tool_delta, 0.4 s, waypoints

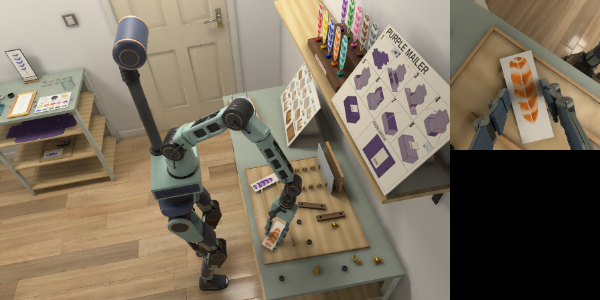R 47 1362 739, -29 93 -21, -82 -13 55, 50. Base. Camera 1399, -9 73 67, 99 12 0

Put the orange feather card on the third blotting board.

R502513465499499506495
